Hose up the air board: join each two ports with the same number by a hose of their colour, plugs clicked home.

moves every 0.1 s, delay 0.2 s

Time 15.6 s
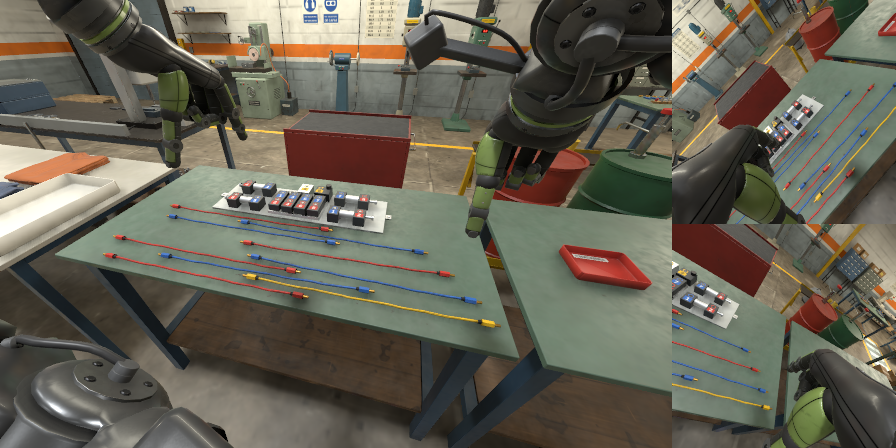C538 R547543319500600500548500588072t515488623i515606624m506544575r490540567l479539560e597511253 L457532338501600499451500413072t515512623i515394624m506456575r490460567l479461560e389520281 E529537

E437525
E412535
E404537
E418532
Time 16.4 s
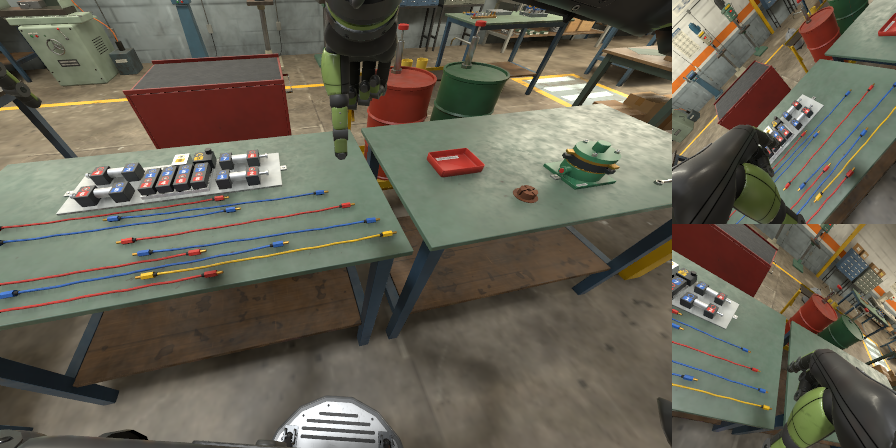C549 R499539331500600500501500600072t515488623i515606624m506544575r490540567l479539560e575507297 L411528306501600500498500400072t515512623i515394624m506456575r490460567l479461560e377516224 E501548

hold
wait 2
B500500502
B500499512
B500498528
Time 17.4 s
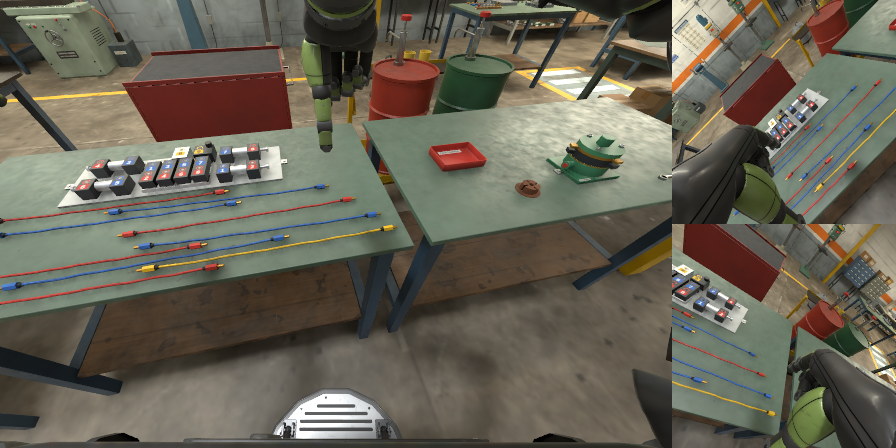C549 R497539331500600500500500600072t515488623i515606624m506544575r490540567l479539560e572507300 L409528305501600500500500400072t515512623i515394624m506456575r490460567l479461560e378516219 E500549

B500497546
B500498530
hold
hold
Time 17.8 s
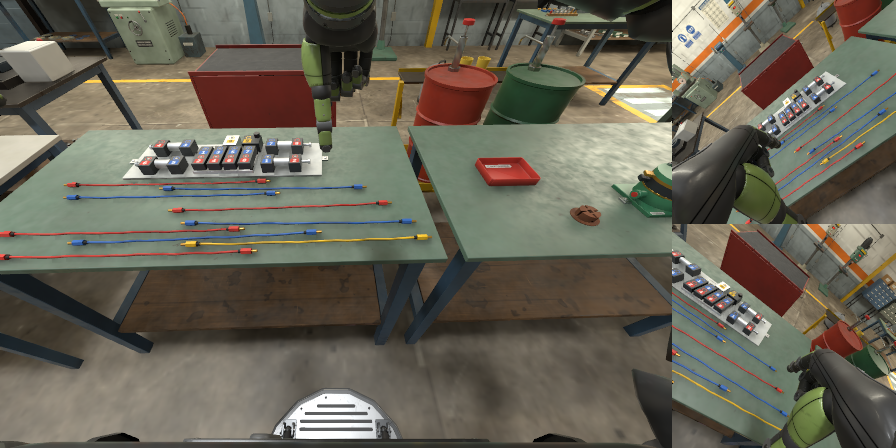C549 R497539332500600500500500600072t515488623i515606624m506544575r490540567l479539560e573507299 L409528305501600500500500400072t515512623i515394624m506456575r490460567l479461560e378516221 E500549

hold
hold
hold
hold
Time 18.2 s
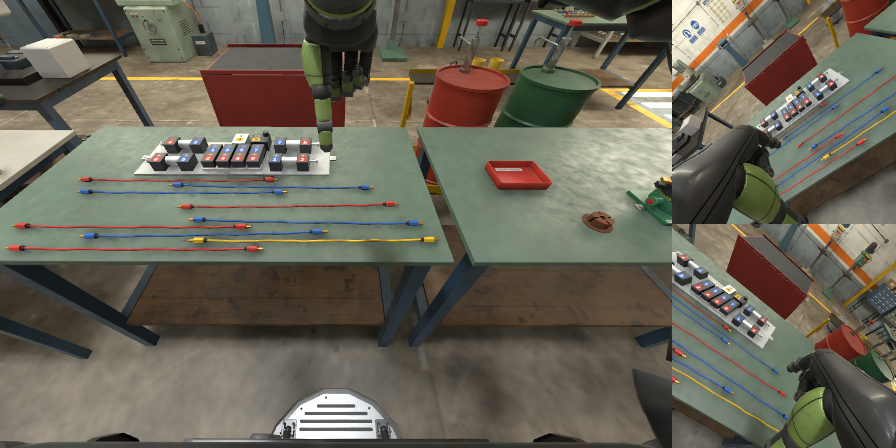C549 R497539332500600500500500600072t515488623i515606624m506544575r490540567l479539560e573507298 L409528305501600500500500400072t515512623i515394624m506456575r490460567l479461560e377516222 E500549

hold
L499500500
L494504502500499501500
L487510505500498502500
L480516508499497502500e490518508
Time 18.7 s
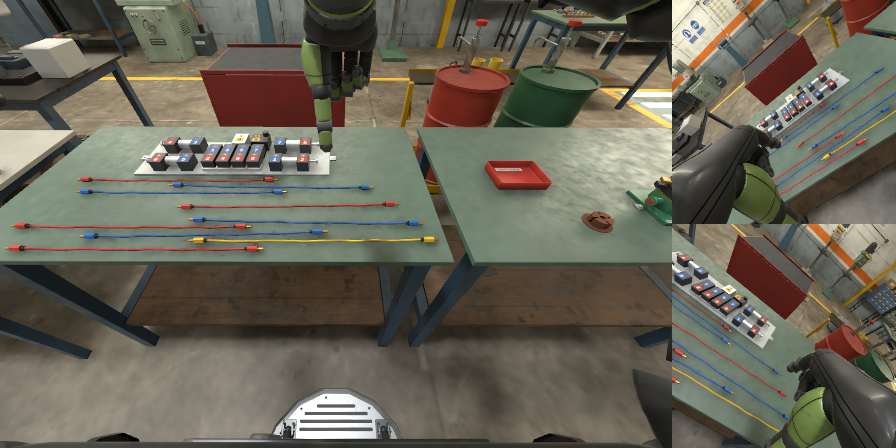C549 R497539332500600500500500600072t515488623i515606624m506544575r490540567l479539560e573507299 L408528305501600500500500400072t515512623i515394624m506456575r490460567l479461560e377517222 E500549

L474522511499497503500e488524512
L470529514498496504500e487529513
L469535515497496505500e487534516
L470542517497496507500e488538519
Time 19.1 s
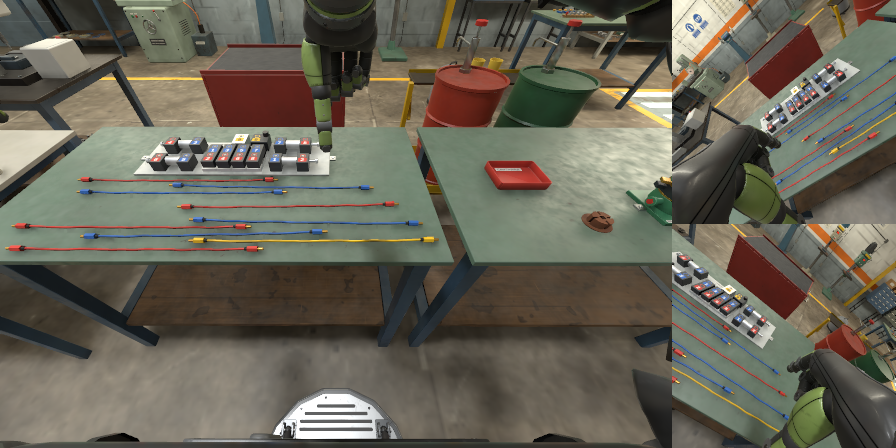C549 R497539332500600500500500600072t515488623i515606624m506544575r490540567l479539560e573507299 L398537310497600498504498400072t515512623i515394624m506456575r490460567l479461560e372526227 E500549

L472548519496497508500e490541521
L476551521495497509500e493543525
L482555522495498510500e496546529
L489557523494499510500e500549531
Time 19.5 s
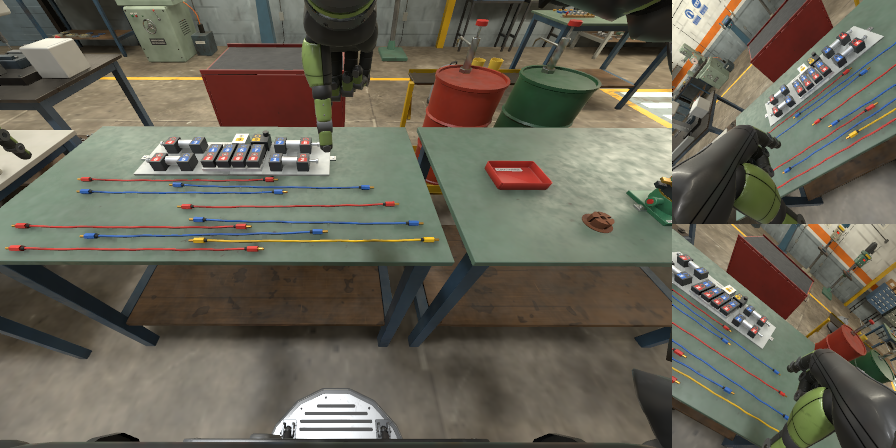C549 R498539332500600500500500600072t515488623i515606624m506544575r490540567l479539560e574507298 L385557318488599492510493401072t515512623i515394624m506456575r490460567l479461560e368544236 E500549

L497555524494501511500e505548532
L506551525495502513500e510544534
L514548525496503513500e514544533
L521542525497504513500e518541533
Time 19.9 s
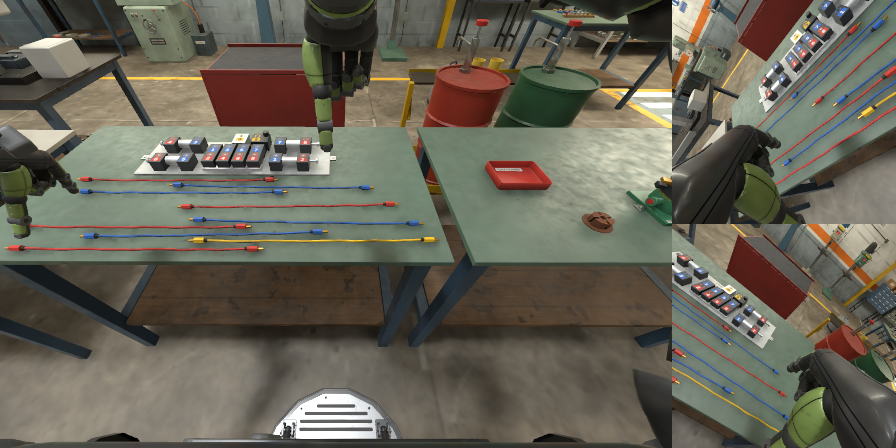C549 R498539331500600500500500600072t515488623i515606624m506544575r490540567l479539560e574507298 L380581328473595484512486402072t515512623i515394624m506456575r490460567l479461560e370565250 E500549

L527536523498505513500e522538532
L531529521500505512500e524534529
L533523519501505512500e525530527
L533516517501505511500e525525525
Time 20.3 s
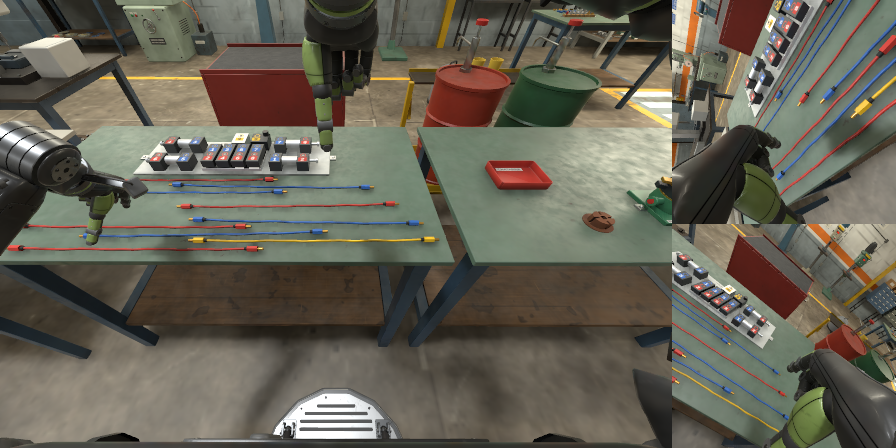C549 R498539331500600500500500600072t515488623i515606624m506544575r490540567l479539560e574507298 L389599339455587482508484402072t515512623i515394624m506456575r490460567l479461560e379582264 E500549

L532510514502505509500e524520522
L529506511502504508500e521516518
L525504509502503507500e518512515
L519502506502502505500e514509510
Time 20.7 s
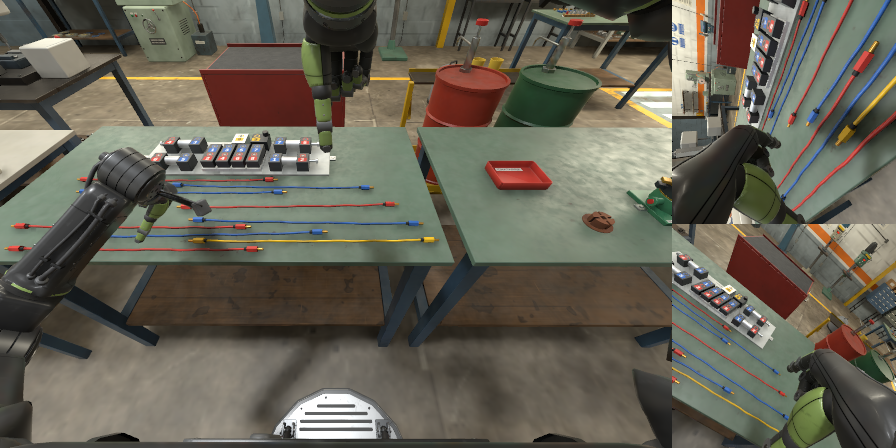C549 R497539331500600500500500600072t515488623i515606624m506544575r490540567l479539560e573507298 L402606346441580487504487401072t515512623i515394624m506456575r490460567l479461560e389591273 E500549

L513500503502502503500
L507499501
hold
hold
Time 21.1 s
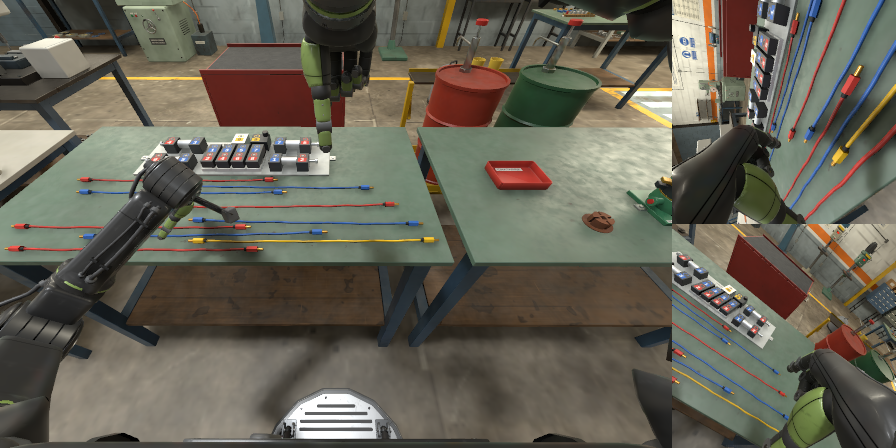C549 R497539331500600500500500600072t515488623i515606624m506544575r490540567l479539560e573507298 L409607349436576491501489401072t515512623i515394624m506456575r490460567l479461560e393594277 E500549

hold
hold
L501498498
L502497498
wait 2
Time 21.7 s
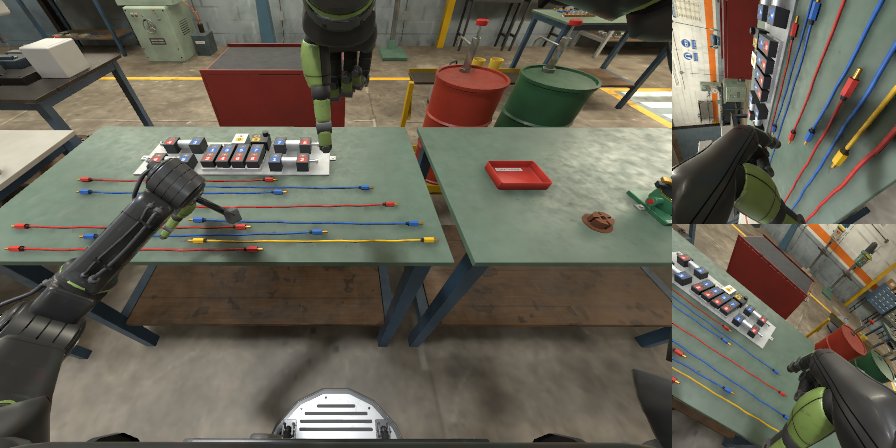C549 R497539331500600500500500600072t515488623i515606624m506544575r490540567l479539560e573507298 L409607349436576491501490401072t515512623i515394624m506456575r490460567l479461560e393593277 E500549

hold
R509508501500500498500t500510502i500490502 L501500499t500490502i500510502
R517519504499500495500t500512502i500489502 L501501499t500488502i500511502
R525529506499499492500t500513501i500487500 L501502499t500487501i500513500
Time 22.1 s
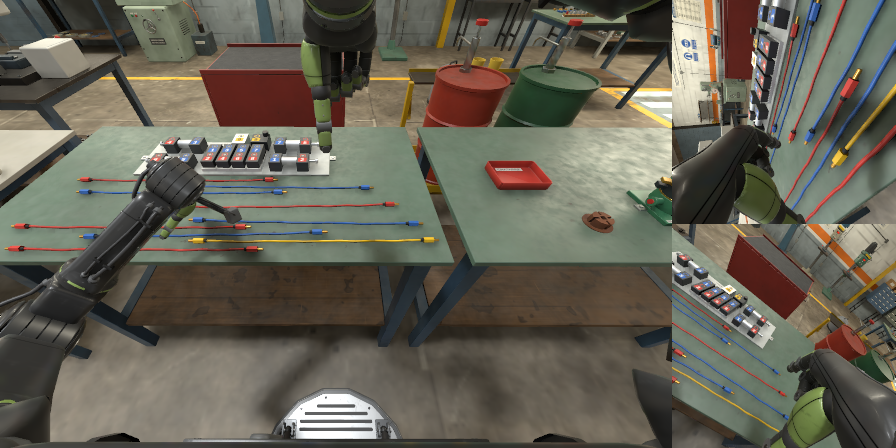C549 R499541332501600500500500600068t515490624i515602625m506544575r490540567l479539560e574508298 L409607349436576491501490401068t515510624i515398625m506456575r490460567l479461560e393594277 E500549

R530536508499499491500t500509497i500489493 L501503499t500492499i500504500
R532539508499499490500t500509492i500489488 L501503499t500498499i500504498
R533539508499499490500t500511485i501489484 L501503499t500499499
R532539508499499490500t501510485i501490489 L500504499t500494500i500507500m500500499r500500499l500500499
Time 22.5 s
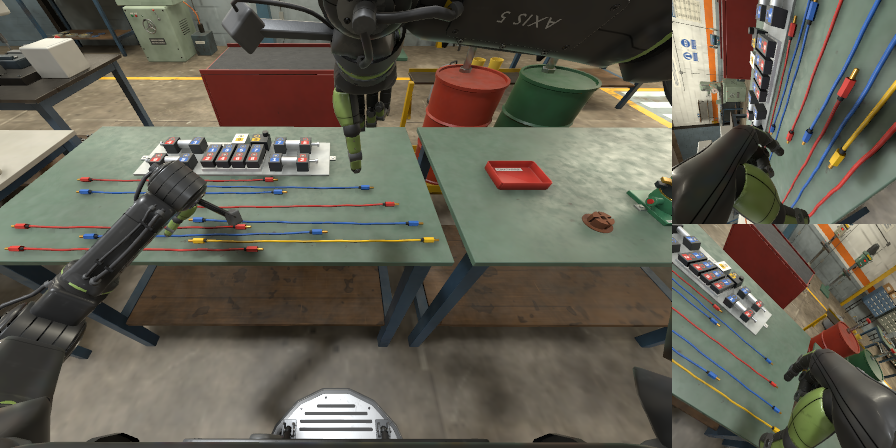C549 R511556335514599498498502600042t515506622i515584619m506544575r490540567l479539560e581514300 L409609349436576491501489401049t515497624i515409625m506456575r490460567l479461560e393594276 E500549

R532539508499499490500t501511490i501490495 L500504499t498499499i499500500m500500499l500499500
R532539509499499490500t501511496i501491499 L501503499m500501500
R532539509499499490500t501509498 L501503499t500502499m500500501
R532539508498499490500t500502499i500496499 L501504499t501501500i500499500
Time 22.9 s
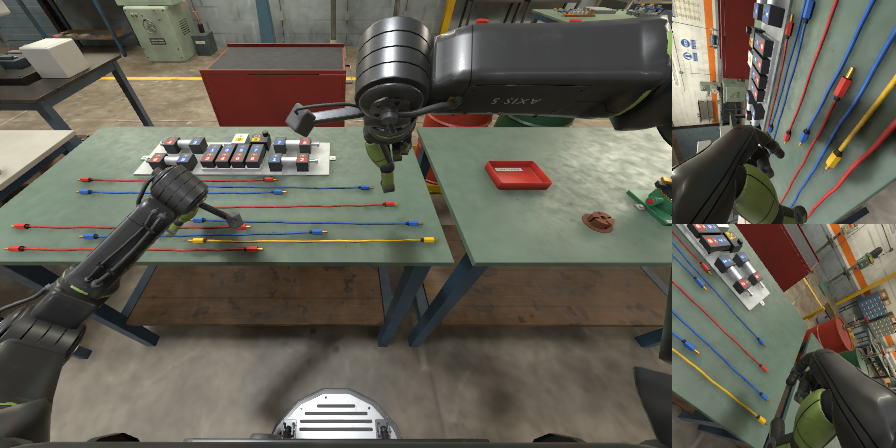C549 R525574340529596497497504600022t517521607i517570608m506544575r490540567l479539560e588522301 L409611349436576491501489401046t514495623i515412624m506456574r490460566l479461560e393595275 E500549

R533539508499499490500i500498500 L501504499l500501500
R533539508499499490500t500499500i500499500 L501503499
R532539508499499490500t500503500 L501503499
R532539509499499489500t500501500i500498499r500500499 L500503499
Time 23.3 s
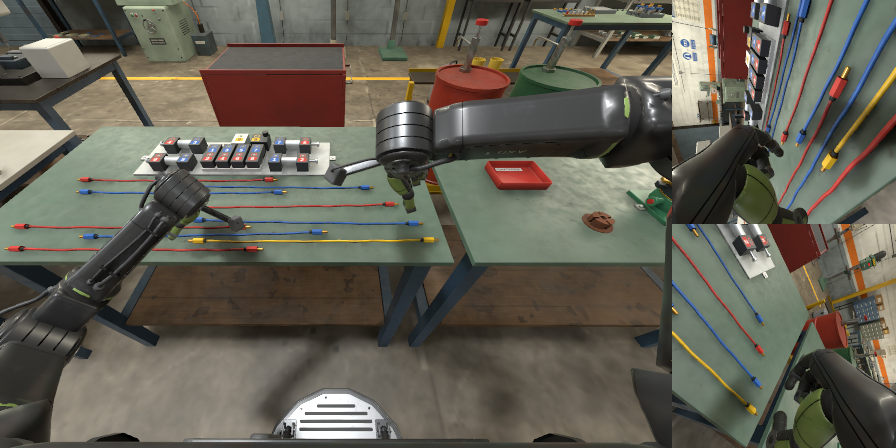C549 R540591344543590495497507600017t517523606i517567608m506544574r490540567l479539560e593530301 L409613349436576491501489401047t515496623i515411624m506456575r490460566l479461560e393596274 E500549

R532540509499499489500t500506498i501493497m500500498r500500498l500501498 L500504499
R532539509499499490500t500502499i500497499m500500499r500500499l500500499 L500504499
R531538508499499491500t501507498i501495498m500500498r500501498l500500498 L501503499
R526532506500499492500t500499501i499504501m500500501r500500501l500500501 L501502499
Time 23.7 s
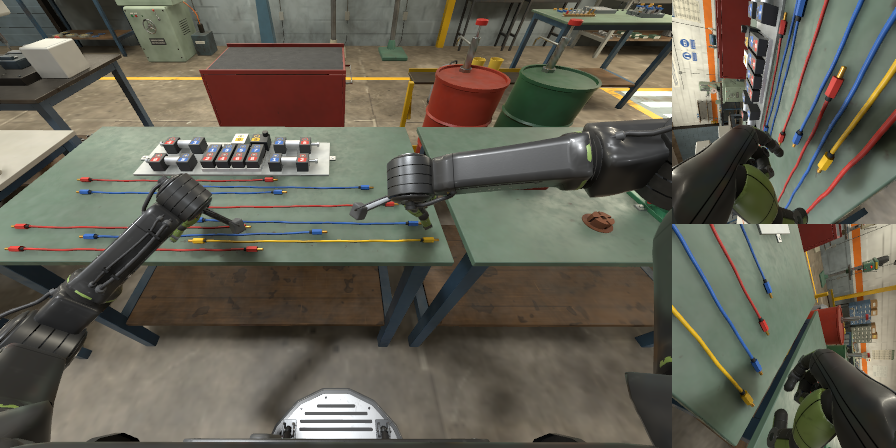C549 R554609348557582494497510599010t517528605i518563606m506544573r490540565l479539559e595538302 L409615349436576491501489401047t515496623i515411624m506456575r490460566l478461560e393596274 E500549

R520523504500499494500 L501502499
R510511502500500497500i499504502
R503503500m500500501
hold
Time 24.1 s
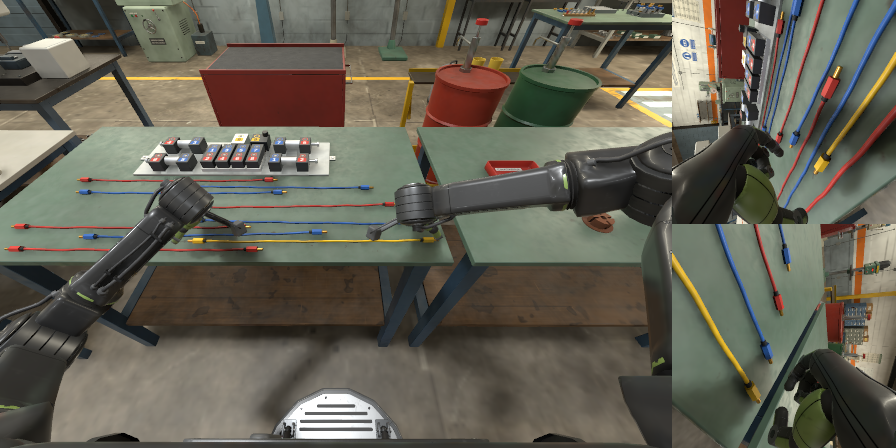C549 R563619351565576494497511599012t517528606i517566607m506544574r490540566l479539559e596543303 L409616349436576491501489401047t515496623i515411624m506456575r490460566l478461560e393597273 E500549

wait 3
R501498499
R501497498
hold
R500499499
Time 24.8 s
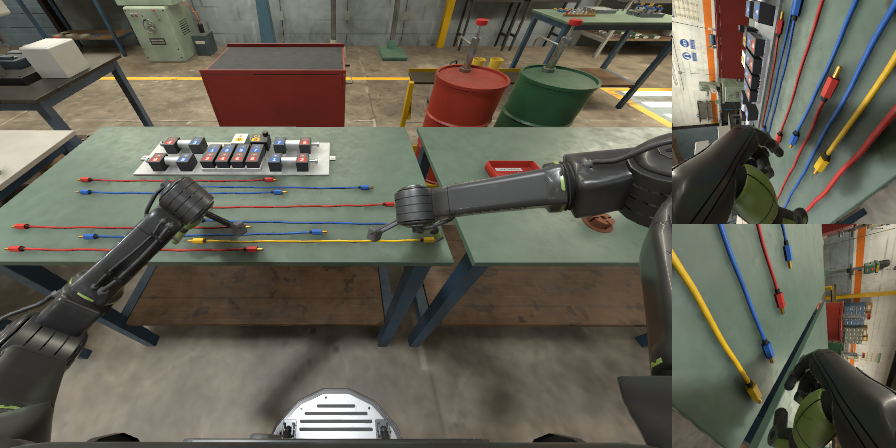C549 R563619351565576494497511599013t517527606i517567608m506543574r490540566l479539559e596543303 L409616349436576491501489401047t515496623i515411624m506456575r490460566l478461560e393597273 E500549

hold
hold
R499512499500501500500 L505503494497500500500
R497522499500502500500 L509509488494500500500
R498517499500502500500 L512514486492500500500
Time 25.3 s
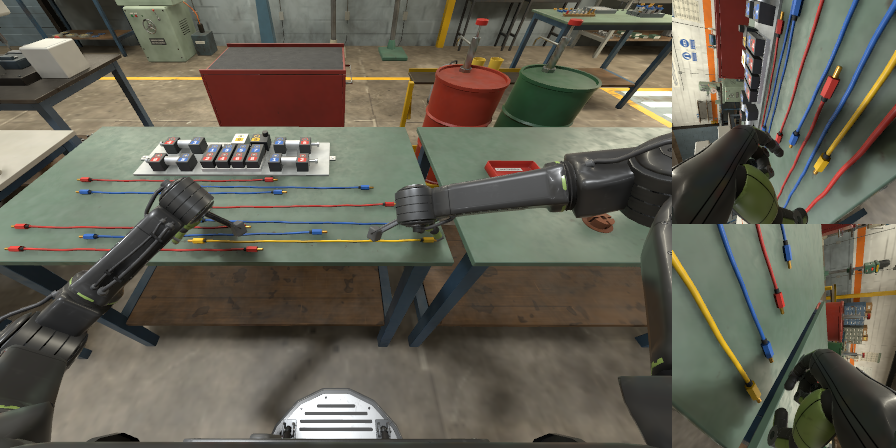C549 R563621351564576494498510599013t517527606i517567608m506543574r490540566l479539559e595544303 L410617348436576490501488401047t515496623i515411624m506456575r490460566l478461560e394597274 E500549

R499505499 L512516487492500500500
L508514491
L503511496
L501508498500500500500
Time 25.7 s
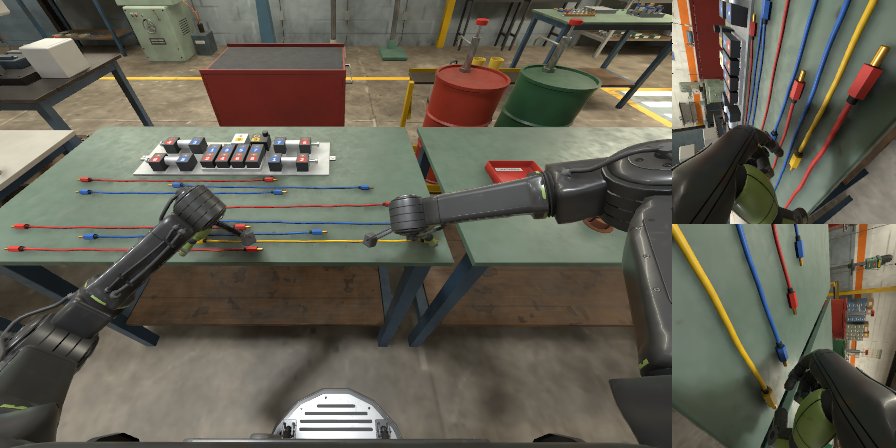C549 R562626350564576492499511599013t517527606i517567608m506543574r490540566l479539559e593547305 L414624343436575482501478402047t515496623i515411624m506456575r490460566l478461560e396600273 E500549

L500505500
L500502505
L501500511
L501499518
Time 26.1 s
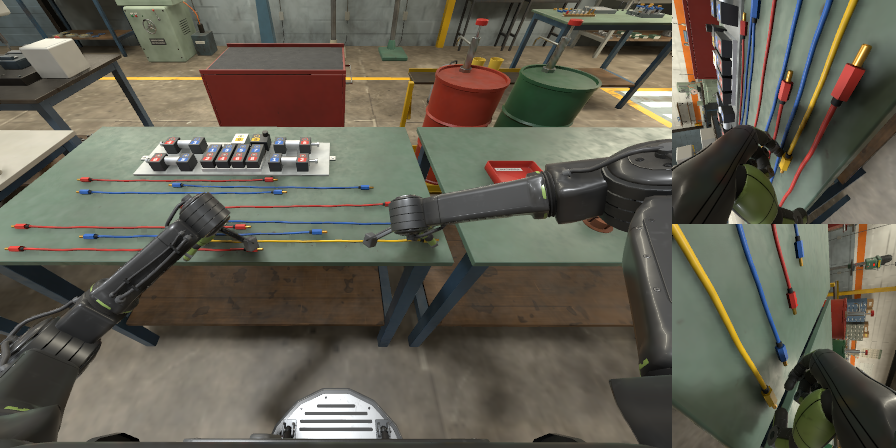C549 R562626350564576492499511599013t517527606i517567608m506543574r490540566l479539559e594547305 L414627344436575482501478402047t515496623i514411624m506456575r490460566l478461560e396601273 E500549

L500499522
L500499524
L500499523i501498500
L500499519i501498499
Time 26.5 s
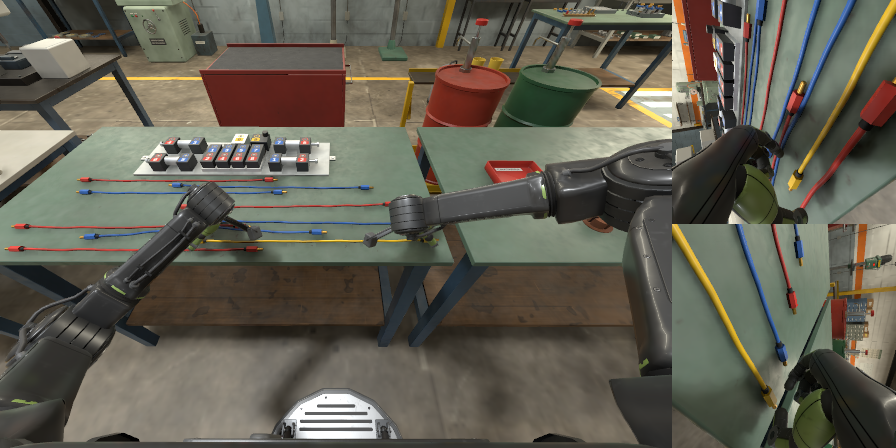C549 R562626350564576492499511599013t517527606i517567608m506543574r490540566l479539559e594547305 L414627353436575482501478403046t515496623i514412624m506456575r490460566l478461560e401600279 E500549

L500498514
L500491505i501497500
L499485497t500498498i500502495
L497489489503500500500t501492492i501512484
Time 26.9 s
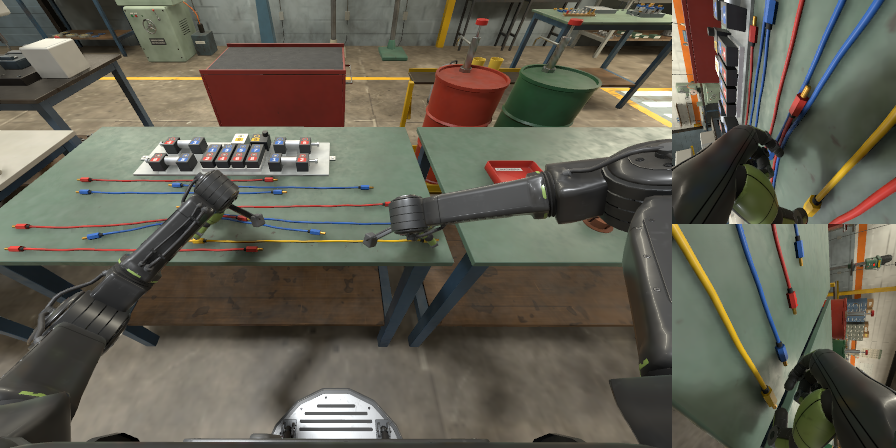C549 R562626350564576492499511599013t517527606i517567608m506543574r490540566l479539559e594547304 L414625359436575482501478403047t515496623i515410624m506456575r490460566l478461560e403598283 E500549

L496497483505500500500t501489484i501512485
L495500480506500500500t501490486i501510491
L494500481506500500500t501491492i501510498
L495501485505500500500t501491497i501506499
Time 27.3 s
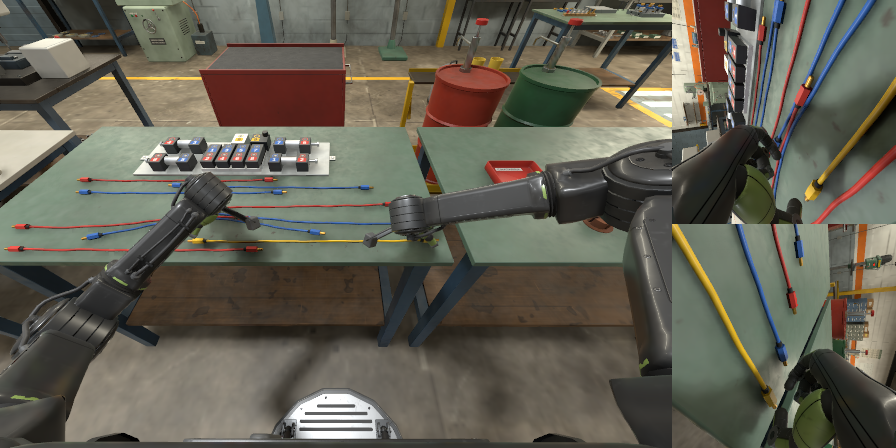C549 R562625350564576492499511599013t517527606i517567608m506543574r490540566l479539559e594547305 L412623353436576488501485401027t516483608i517426608m506456575r490460566l478461560e399599277 E500549

L497501488504500500500t500496499i500505500
Li500503500
Lt500500499
Lt500497500
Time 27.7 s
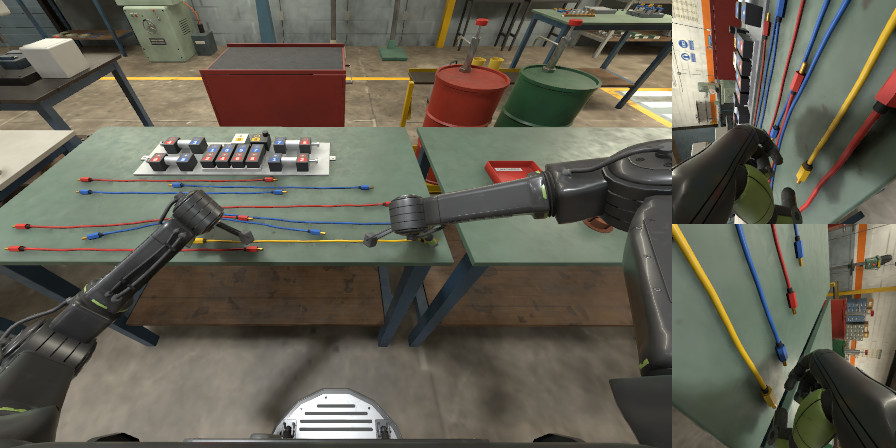C549 R562626350564576492499511599013t517527606i517567608m506543574r490540566l479539559e594547305 L411624349436576492501490401018t517477606i517432608m506456575r490460566l478461560e395600272 E500549

Lt500496500
L500499499t500500501
L499506499t501497499i501505498m500500498r500500499l500500499
L499512500t501498500i500501500m500500499r500500501l501500500
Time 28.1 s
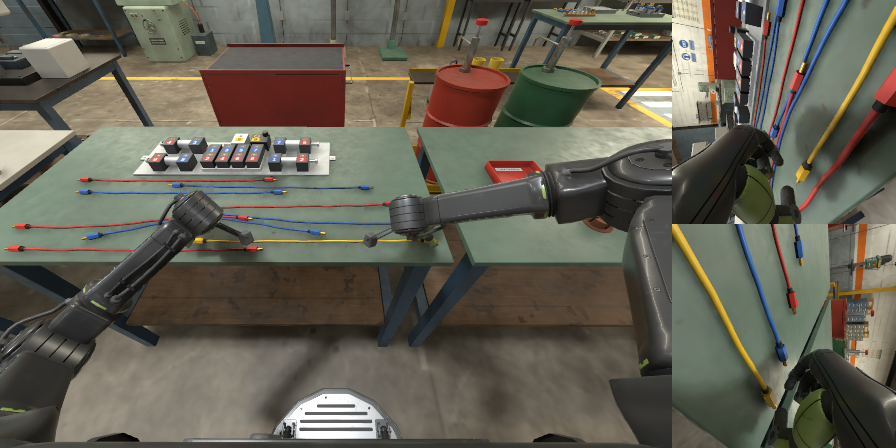C549 R562626350564576492499511599013t517527606i517567608m506543574r490540566l479539559e594547305 L411624349436576491501490401015t517474606i517433608m506456575r490460566l478461560e395600272 E500549

L500513500t501496499i501504499m500500499r500500499l501500499
R501500499 L501510501t500500501i500498501m500500501r500500501l500500501
R502502499 L501505507
R502505499 L501500514
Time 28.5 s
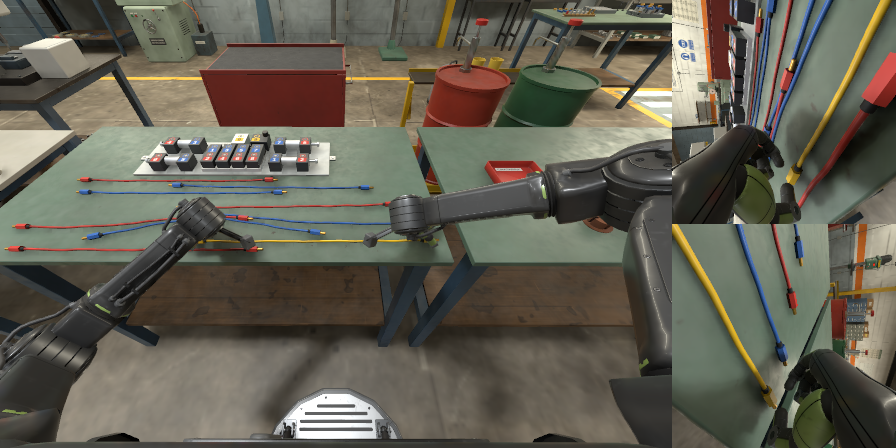C549 R562626350564576492499511599013t517527606i517567608m506543574r490540566l479539559e594547305 L410629350436576491501490401010t518472606i518436607m506456573r490460565l479461559e396602270 E500549

R501508499 L501499518
R500511499 L500501516
R500510499 L500504507l501500499
R500508499 L500506499e499499500
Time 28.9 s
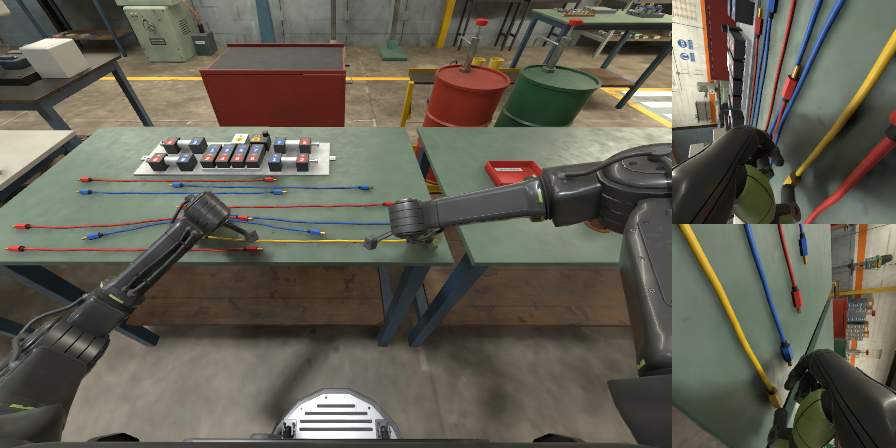C549 R562629350564576492499511599013t517527606i517567608m506543574r490540566l479539559e593549305 L410630356436576491501489401013t517473607i518434608m506456574r490460566l478461560e399602275 E500549

R500504499 L500504496
L500501497t500500499
hold
Rt501505500i501495500 Lt500495500i500505500
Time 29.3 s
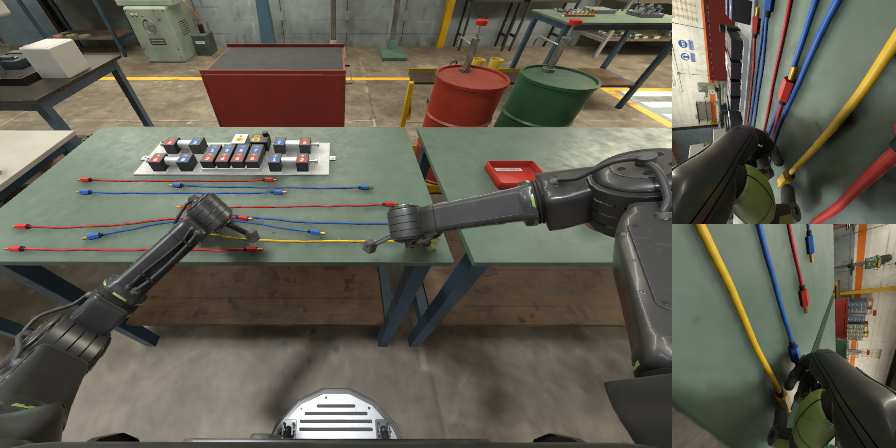C549 R562631351564576493499510600013t517527606i517567608m506543574r490540566l479539559e593551306 L410632357436576492501490401013t517473607i518433608m506456574r490460566l479461559e398601275 E500549

R500502498 Lt500495500
Li500505500
Rt500502500i500495500 Lt500503500i501505500
R500502497 L501501498i501505500
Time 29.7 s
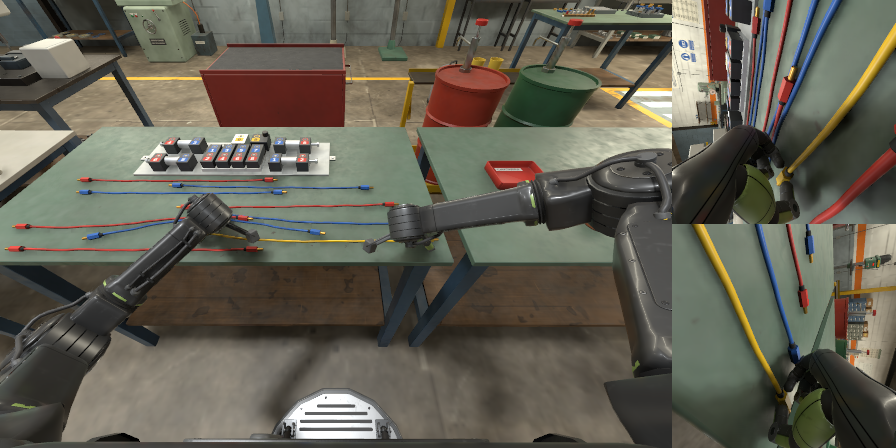C549 R562631351564576493499510600007t518532606i518563607m506543574r490540566l479539559e593551305 L410632357436576492501490401007t517469606i518437608m506457574r490460566l479461559e398601275 E500549

Rt500502500i501495500 Li501505500
Rt500497500i500495500 Li500505500
Rt500501499i500497499r500500499 Li500505500
Rt501509496i501492496m500500497r500500497l500500498 Li500505500
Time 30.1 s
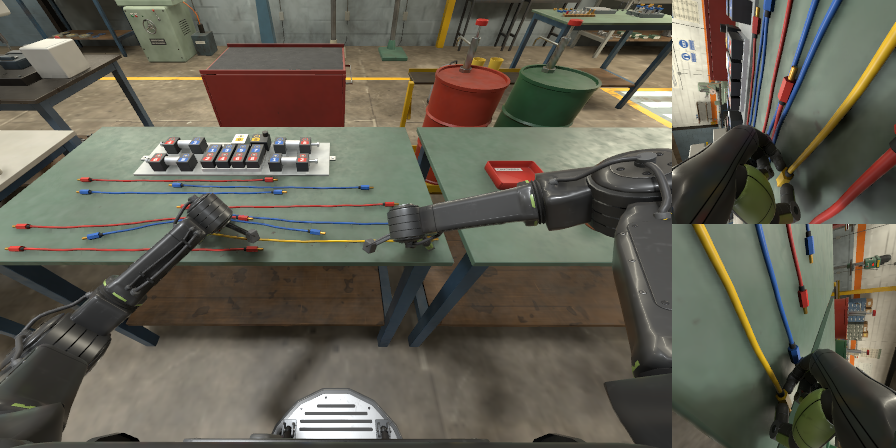C549 R562631351564576493499510600005t517531606i518559608m506543574r490540566l479539559e593551305 L411632357436576492501490400008t517473606i518443608m506457574r490460566l479461559e398601275 E500549

Rt502516492i503488492l501500497
Rt502516491i503487492m500500497r500500497 Lt501493498i501505497m500500499r500500499
Rt502517491i502485492m500500497r500500497l501501498 Lt501487495i502510493m500500497r500500497l500500498
Rm500500497r500500497l501500498 Lt501482492i503514490m500500497
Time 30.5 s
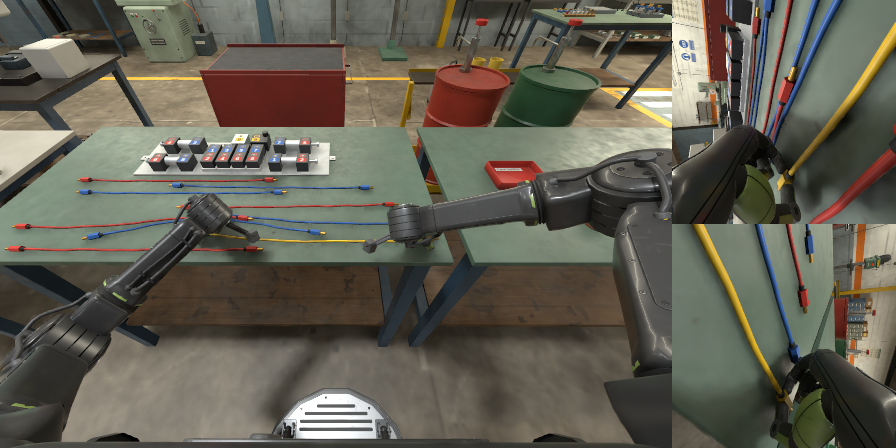C549 R562631351564576493500509600002t518534606i521558606m506543571r490540563l479539557e593550306 L410632357436576492501490400005t518471607i519445608m506457573r490460566l479461559e398601275 E500549

Rm500500497r500500497l500500498 L501502499499500500500i502515490m500500497r500500497l501500497
R501503498499500500500m500500497r500500497l500500498 Lt501483490i502517489m500500497r500500497
Lm500500497r500500497l501499497
Rt502517490m500500497r500501498l500501498 Lm500500497r500500497
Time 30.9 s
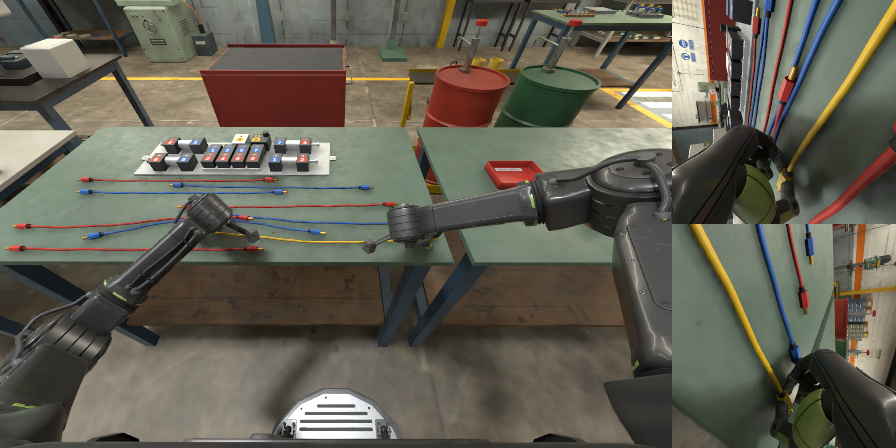C549 R562631351564577493499510600002t518534607i519558607m506544567r490540559l479540554e592551306 L411632357436576492501490401003t518469608i519444608m506456569r490460562l479461556e398601275 E500549

L500502499
Lm500500497r500499497l500500498
R502501498t503519488i503484491m500501498r500501499l500501499 L500501499t502481487i505520486m500500497l500500498
R501495498500501501500t503522486i504482489 L501495499500500499500t502479486i505522484m500500497
R500487499501501502500t503523485i504480488r499501499l500501499 L504487498501501498500t502478485i505522483m500499498r499499498l500499499
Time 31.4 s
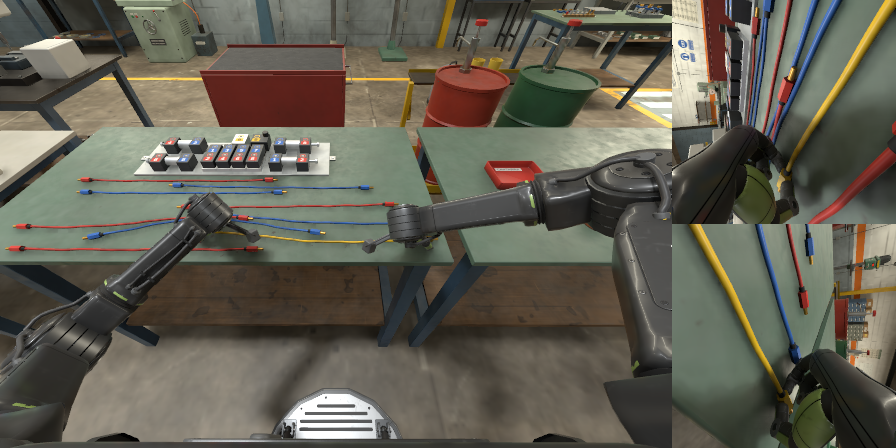C549 R562631351564577493499510600003t518534607i519558607m506544564r490541558l478541552e593551306 L411632357436576491501490401003t518469608i519444608m506456565r490460558l479460553e399601275 E500549

R498477499502502506500t502521486i504481488m500501499r499501499 L507476498502501494500t501480486i505521484
R497471498502503510500t502517489i503485491m500501499r500501498l500501499 L510470496502500490500t500484489i504518488m500499498l500499499
R498472498500503514500t501513492i502489494m500501498r500501498l500501498 L512471496501499486500t500489492i503514491m500499498r500499498l500499498
R499475499499502516500t501511493i502490495m500500499r500501499l500500499 L512475497499499484500t499491493i503513492r500499499l500499499
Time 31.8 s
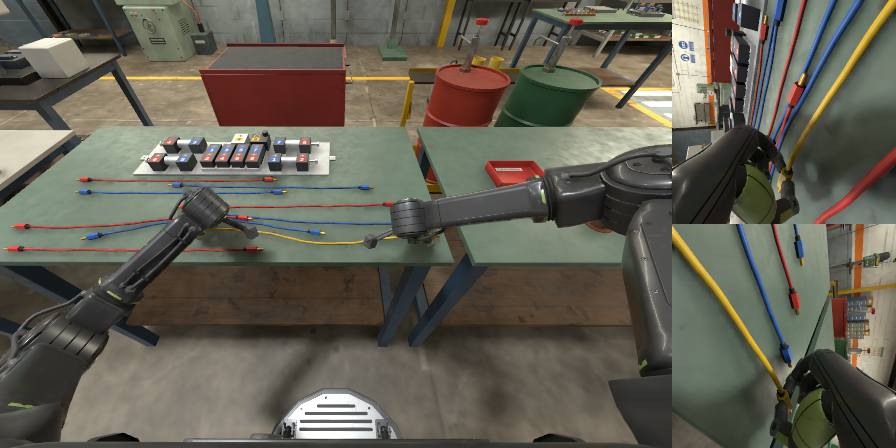C549 R561625350559581493501508600003t518534607i519558608m506545562r490542556l478542551e597546302 L413625356441581493499491400003t519468608i519444609m506455563r490459557l479459552e397600275 E500549

R498479500499502517500 L512478498498499483500r500498499
R498482500498502517500i501490495m500500501 L512481498497499482500m500500501
R499483500498503517500 L512483497497498483500
R498482500498503518500 L512483497498498483500
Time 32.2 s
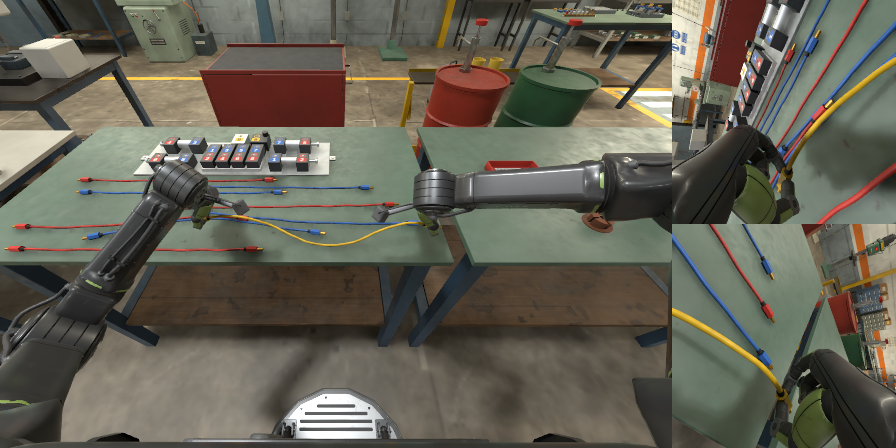C549 R559615350537592490502510600003t518534607i520558608m506545561r490543555l478542550e607543295 L419615355462592491499490401004t519468608i518444609m506455561r490457555l478458550e398598278 E500549

R497482499499503518500 L514483496499497483500
R496483499500504517500e514497485 L516483496499496483500
R495485499501506516500 L518484496500494484500
R494485500501507516500 L519486497500493484500
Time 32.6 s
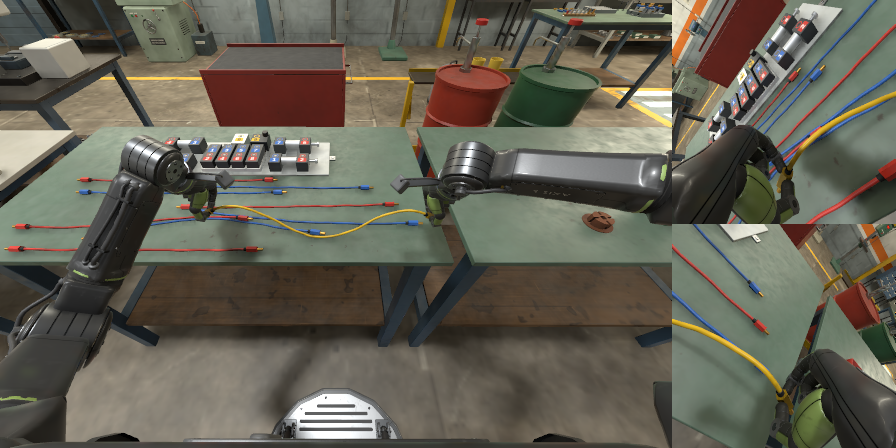C549 R557607350508599487504513599003t518534607i518558608m506546562r490543555l478542550e614542288 L427608354491599487500487401004t519468608i518444609m506455562r490457555l478458550e401599280 E500549

R493486499501507516500 L520487497501492484500e504501503
R492487499502507515500 L521487496501491485500e498498501
R491488499502508514500 L522487495502490486500e496497500
R489489499503509514500 L525488496503490486500e500501499
